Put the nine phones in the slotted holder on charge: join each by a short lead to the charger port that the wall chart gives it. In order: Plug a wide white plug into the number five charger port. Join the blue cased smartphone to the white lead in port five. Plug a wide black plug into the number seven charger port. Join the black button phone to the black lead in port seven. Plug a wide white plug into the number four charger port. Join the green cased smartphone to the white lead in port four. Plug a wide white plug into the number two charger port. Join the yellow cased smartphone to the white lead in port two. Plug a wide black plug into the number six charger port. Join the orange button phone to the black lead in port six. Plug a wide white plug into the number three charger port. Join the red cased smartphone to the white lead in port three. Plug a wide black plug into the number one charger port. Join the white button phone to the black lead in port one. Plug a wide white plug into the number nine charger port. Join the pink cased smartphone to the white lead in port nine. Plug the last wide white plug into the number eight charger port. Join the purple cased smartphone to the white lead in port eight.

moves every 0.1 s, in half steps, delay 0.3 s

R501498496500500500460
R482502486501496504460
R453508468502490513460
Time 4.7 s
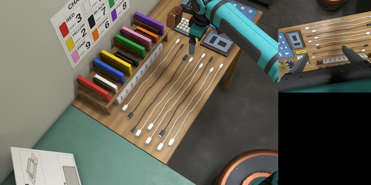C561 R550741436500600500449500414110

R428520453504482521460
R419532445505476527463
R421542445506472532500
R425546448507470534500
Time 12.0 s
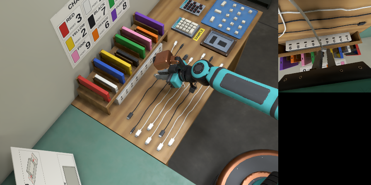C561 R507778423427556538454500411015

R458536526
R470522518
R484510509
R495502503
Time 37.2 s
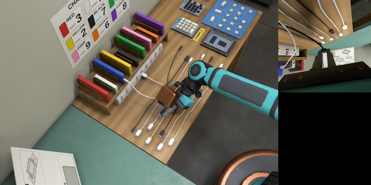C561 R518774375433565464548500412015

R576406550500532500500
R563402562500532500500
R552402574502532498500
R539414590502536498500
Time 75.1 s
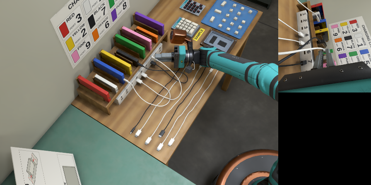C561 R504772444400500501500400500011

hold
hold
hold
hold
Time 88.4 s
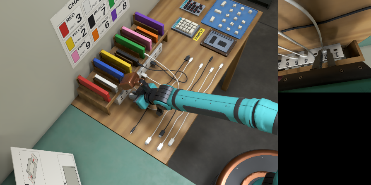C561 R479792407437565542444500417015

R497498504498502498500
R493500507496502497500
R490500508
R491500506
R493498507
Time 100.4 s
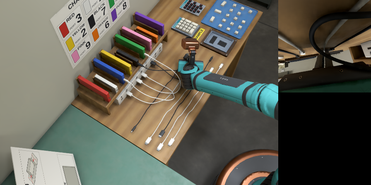C561 R550798458511556582401500513005

R513498496
R509496498500500500505
R505496497500500500521
hold
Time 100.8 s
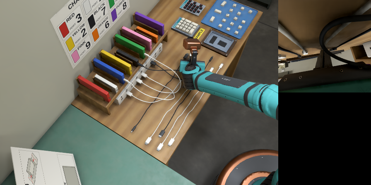C561 R552798458511556582401499513002

R500498498
hold
R500498500
R500496510
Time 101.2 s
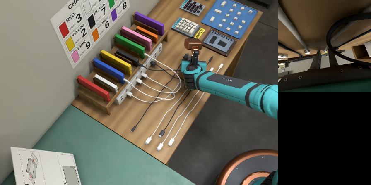C561 R553798458511556582401500513023

R502496521
R503498525
R504498521
hold
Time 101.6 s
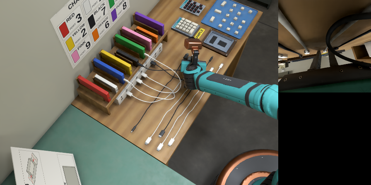C561 R553798459511556582401500513023

R501496504
hold
R500498498500500500477
R500498498
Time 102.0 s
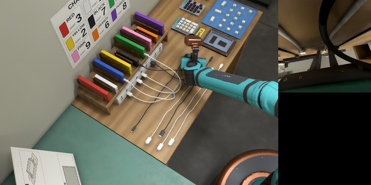C561 R553798463511557582401500513023

hold
hold
hold
hold
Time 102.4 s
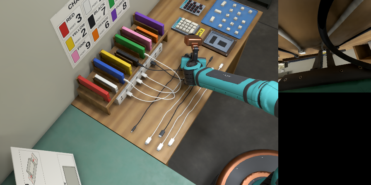C561 R553798463511557582401500513011

R504464493502500498500
R506434483503498495500
R515418454507492485500
R523426425511486476500
R530438404516482471500
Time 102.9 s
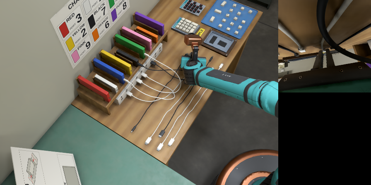C561 R553793462511556582401501513011

R531450396517480467500
R527458395517480467500
R521462396515480464500
R508464398515478466500
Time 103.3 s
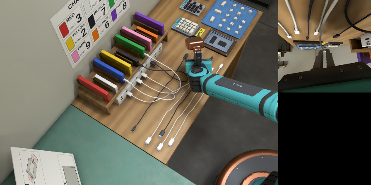C561 R559781444511545589402520502011

R498466400515478466500
R486468399517480467500
R477468400517480465500
R465470401517480465500
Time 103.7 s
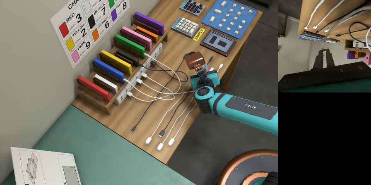C561 R560775428508535593408539493011

R456472403515478464500
R447474410515478466500
R441476417517478467500
R436478432517480467500
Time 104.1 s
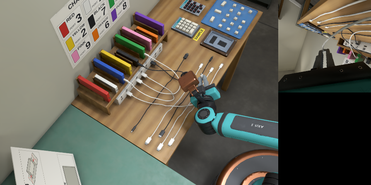C561 R554769409502523597421560487011

R431484447517480465500
R428488465517480465500
R424492481517478467500
R418496500515478466500
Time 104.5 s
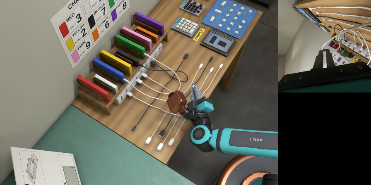C561 R541765395492512599441579485011

R416502514515478466500
R412506531517478465500
R410508543517478465500
R407510555517478467500
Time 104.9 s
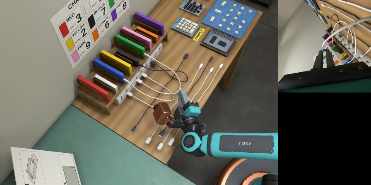C561 R526765395480506598462591487011

R406512561517478467500
R406514563517478467500
R408514561517480469500
R417514557513484476500
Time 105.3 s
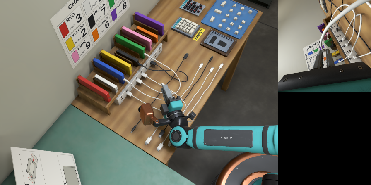C561 R510767404469501595481598493011

R427512550507490485500
R438510543504494493500
R448510536
R460508529
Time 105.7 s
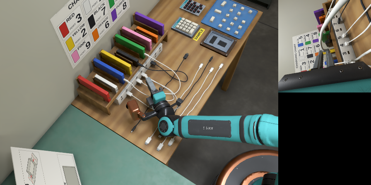C561 R494770415460500592498600500011

R469506520
R484502511
hold
R500496500
